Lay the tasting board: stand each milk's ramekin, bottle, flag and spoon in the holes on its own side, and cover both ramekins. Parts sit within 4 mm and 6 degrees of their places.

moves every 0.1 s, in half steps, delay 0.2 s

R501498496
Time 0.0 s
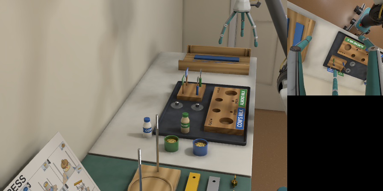C526 R611648692500600500464500407175t500404700i583548700m417548700e697603695

hold
R500498498
R500500498e498496508
Re500490508
Re502484509
Re503482507
Re503478507
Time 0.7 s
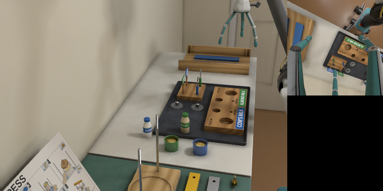C526 R611649692500600499464500407175t500404700i583548700m417548700e697602695

Re504474509
Re504470509
Re504466509
R500500498e504462509
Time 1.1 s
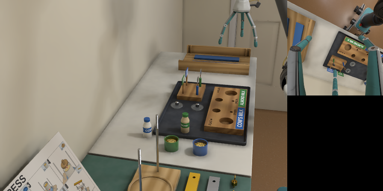C526 R611649692500600500464500407175t500404700i583548700m417548700e698598696

Re504458511
R500500498e506456511
Re504454511
Re504452511
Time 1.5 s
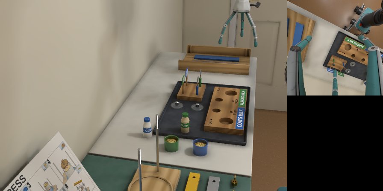C526 R611649693501600500464500407175t500404700i583548700m417548700e699592696

Re504450511
Re502450511
Re502450511
Re500450510
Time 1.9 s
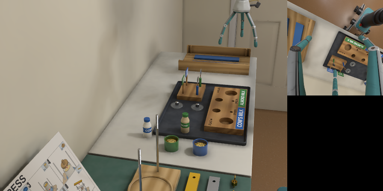C526 R611649692501600500464500407175t500404700i583548700m417548700e700583697

Re500450510
Re498450510
Re498452510
Re498454512
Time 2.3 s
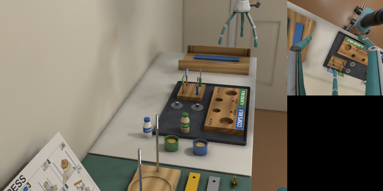C526 R611649692501600499464500407175t500404700i583548700m417548700e700574698

Re496454511
R501496496e496454511
Re494454511
Re494456511
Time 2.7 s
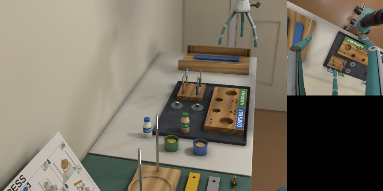C526 R611649692501600499464500407175t500404700i583548700m417548700e699566699

Re493458513
Re493458513
R503496496e491458513
Re492462511
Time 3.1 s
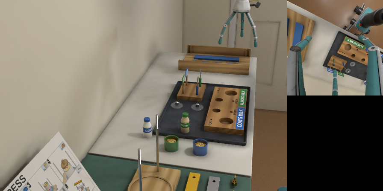C526 R611649692501600499464500407175t500404700i583548700m417548700e698557700

Re494468511
Re494476511
R500496498e496480509
Re496484507
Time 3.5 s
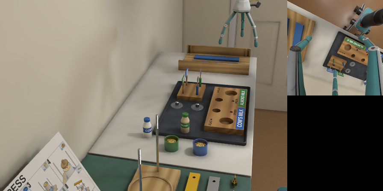C526 R611649692501600499464500407175t500404700i583548700m417548700e696550701

hold
Re499492506
hold
hold
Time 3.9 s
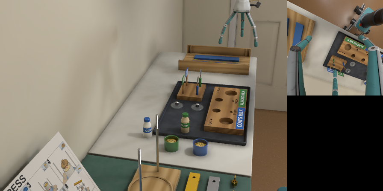C526 R611649692500600499464500407175t500404700i583548700m417548700e695547701

hold
hold
hold
B499506500
B498517500
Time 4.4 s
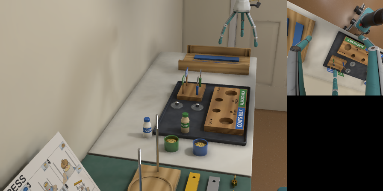C526 R611649692500600499464500407175t500404700i583548700m417548700e694546701

B496532500
B495544500
B493554500
B493561500
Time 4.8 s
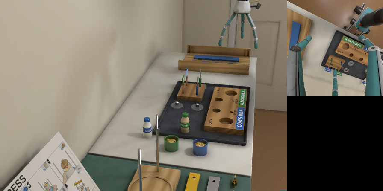C526 R609649686500600499464499407175t500404700i583548700m417548700e692545695

B492564500
B492562499
B492558499
B493552500
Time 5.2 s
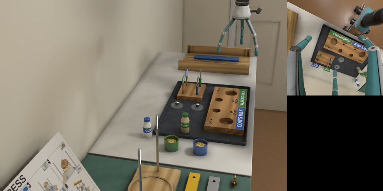C526 R602648657501600500464500407175t500404700i583548700m417548700e685544670

B495544500
B496533500
B498520500
hold
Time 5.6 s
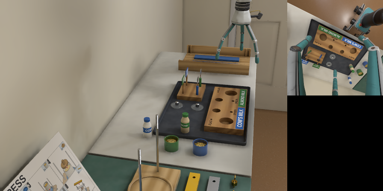C526 R597648637500600500464500407175t500404700i583548700m417548700e682546649

hold
hold
hold
hold
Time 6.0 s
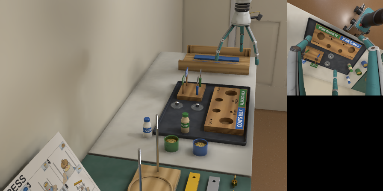C526 R596649635500600500464500407175t500404700i583548700m417548700e681546644

hold
hold
hold
hold
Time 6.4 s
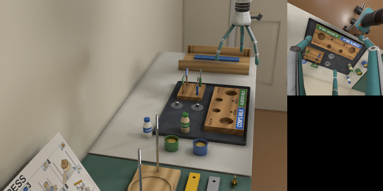C526 R596649635500600499464500407175t500404700i583548700m417548700e680546644

hold
hold
hold
R502496498
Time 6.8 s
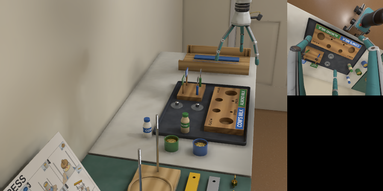C526 R596649635500600500464500407175t500404700i583548700m417548700e680546644

R504494503499502504500
R505490507499504506500
R508488512498506510500e541528521
R509486516498506512500e550538525
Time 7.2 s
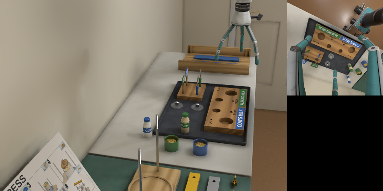C526 R596648635500600499463499407175t500404700i583548700m417548700e681546644

R510488518495506513500e559548531
R512488521492508517500e563556529
R510488520492508519500e569566533
R509488518492508521500e570578535
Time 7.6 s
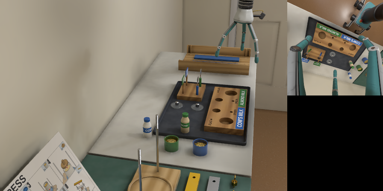C526 R597647638493600497460494408175t500404700i583548700m417548700e688550647

R505490515491508523500e568590536
R500492512489506524500e565604540
R493496507488504526500e557614540
R484498499486502528500e544628542
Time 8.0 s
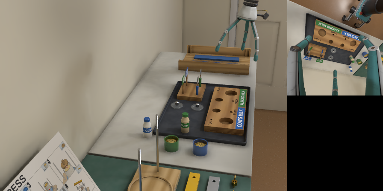C526 R598645641481598492457485411175t500404700i583548700m417548700e699561652

R473498490486500528500e532636541
R463498480486498530500e516646540
R453498470484494529500e496648538
R443500458484492527500e478648536
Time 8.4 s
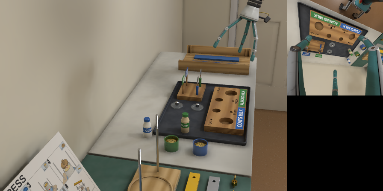C526 R594645641466593485460471413175t500404700i583548700m417548700e707580658

R436504446485488523500e454646533
R430510435486484520500e433634529
R425518425485482513500e414616523
R426528415487478505500e398594518
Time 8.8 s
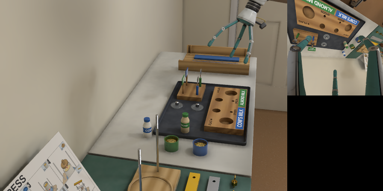C526 R585645634453585475469458415175t500404700i583548700m417548700e704604665

R429538408490474498500e387576512
R435546401494470491500e380558508
R442552394499468485500e373542502
R447552391504466482500e368524497
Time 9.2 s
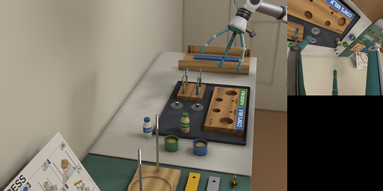C526 R573650621455581463481451415175t500404700i583548700m417548700e688623668

R451548392510466482500e365512491
R458544395516466483500e368494485
R467540403522466484500e373480480
R473534413526466485500e380468477
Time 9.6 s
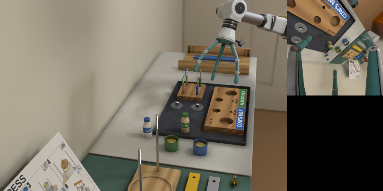C526 R565659603471586458493454412175t500404700i583548700m417548700e665629668

R479530424528468485500e387458473
R483526435531472486500e394452470
R484522448533474486500e404446468
R488518459533478488500e413444466
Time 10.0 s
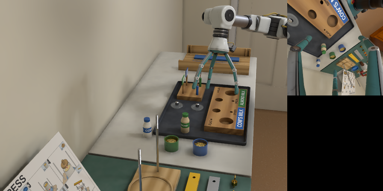C526 R562666590486593466506466406175t500404700i583548700m417548700e644624664

R490514471533480490500e427444467
R492512480530484492500e442448472
R495508487528486493500e452452474
R495506493526488495500e460458475
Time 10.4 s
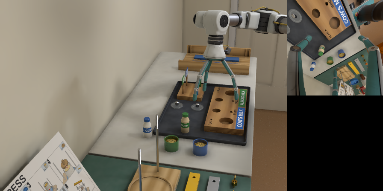C526 R560669585496598482517483403175t500404700i583548700m417548700e628615658

R495502495521492496500
R496500497517494497500e477470483
R498500498513496498500
hold
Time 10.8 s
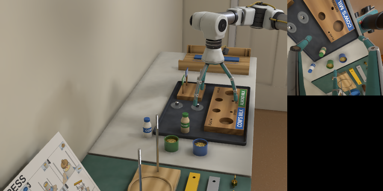C526 R559671585499600496523496403175t500404700i583548700m417548700e620608653

R500498498
hold
hold
hold
hold
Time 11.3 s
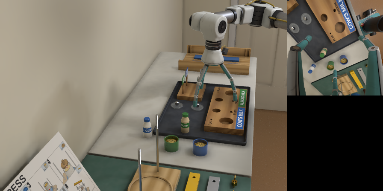C526 R559671585500600500524500403175t500404700i583548700m417548700e618605651

R501496494
R502496492
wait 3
R500498492
R487498463t500506500i495497500m505497500
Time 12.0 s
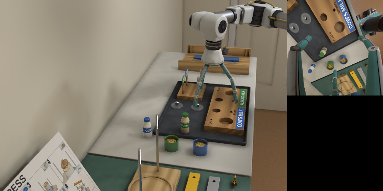C526 R559671585500600500524500403175t500404700i583548700m417548700e618605651

R474498427t500512500i490494500m510494500
R459498393t500512500i490494500m510494500
R450504373t500511500i491495500m509495500
R449522369t500511500i490495500m510495500
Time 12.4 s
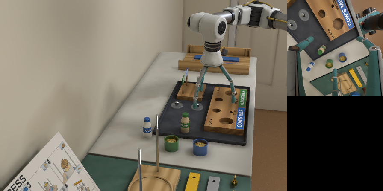C526 R557671579500600500524500403161t500413700i575543700m425543700e614605648

R452544374t500511500i490495500m510495500
R460576396t500511500i491495500m509495500
R469600422t500511500i491494500m509494500
R483606452t500511500i491494500m509494500
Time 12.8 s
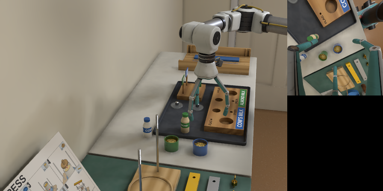C526 R549675558500600500524500403134t500427700i563537700m437537700e599606634

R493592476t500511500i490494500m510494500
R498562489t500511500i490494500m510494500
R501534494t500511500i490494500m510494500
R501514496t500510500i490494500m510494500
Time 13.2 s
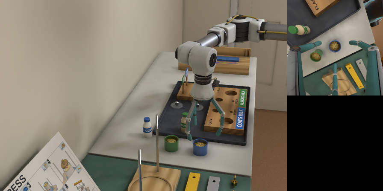C526 R546691551500600500524500403106t500441700i552530700m448530700e593614625

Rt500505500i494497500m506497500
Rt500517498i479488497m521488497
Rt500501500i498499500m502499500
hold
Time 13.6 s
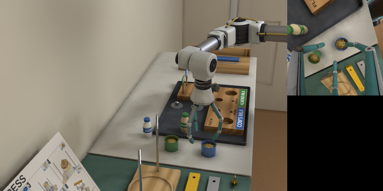C526 R546694550500600500524500403082t500452700i541524700m459524700e593617625

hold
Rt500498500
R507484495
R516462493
